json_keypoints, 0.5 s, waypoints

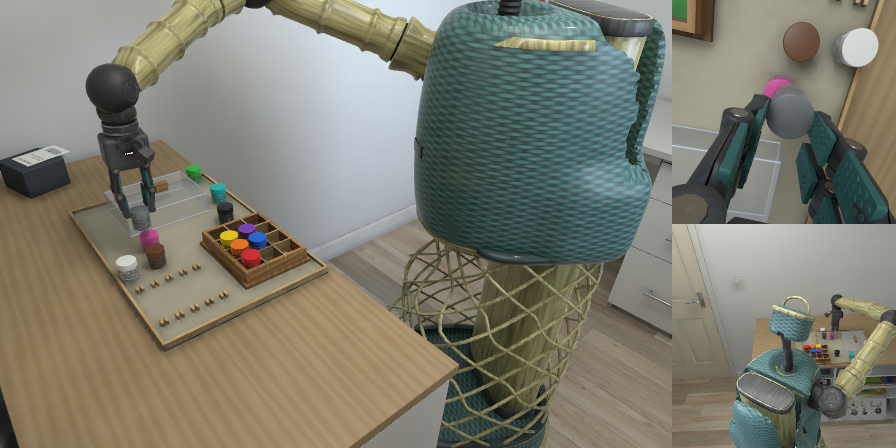R 795 77 122, 2 0 -100, 89 46 2, 35. Base. Camera 494 992 623, -10 -84 -53, -99 11 2
{"arm": {"points": [793.2, 76.7, 242.4, 770.8, 64.4, 122.0, 819.8, 90.1, 122.9]}, "base": [0.0, 0.0, 0.000]}

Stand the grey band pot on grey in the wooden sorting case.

{"arm": {"points": [602.8, 85.8, 252.1, 580.6, 85.4, 132.0, 626.4, 86.2, 132.3]}}
